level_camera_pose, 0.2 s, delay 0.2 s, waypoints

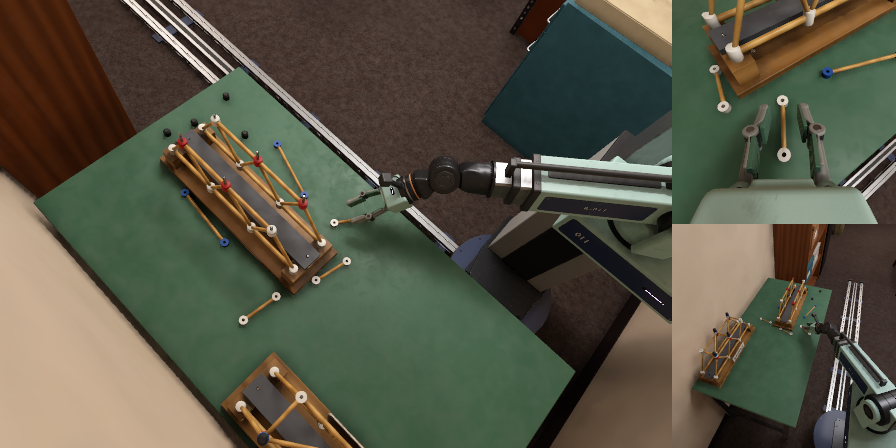R 168 954 430, -79 59 -18, -22 0 97, 34. Base. Camera 1012, 12 92 38, 99 -12 0
R542738357421559482478500597034 B500500500

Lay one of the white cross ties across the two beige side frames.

R542739358421559482478500597034 B500498500
